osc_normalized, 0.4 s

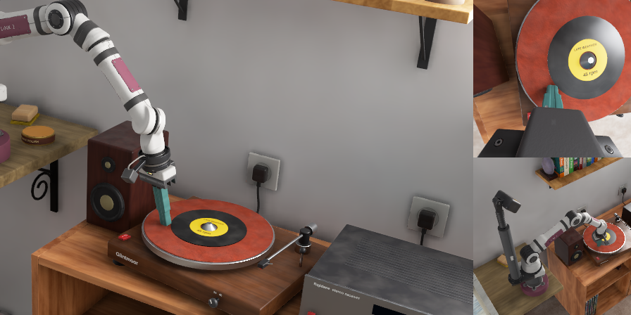R 139 -515 97, 18 -10 -98, -7 -99 9, 0. Camera -972 -1503 882, 75 54 -39, 62 -78 9

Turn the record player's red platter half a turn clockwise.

[0.465, 0.111, 0.004, 0.029, -0.110, 0.014, 1.00]
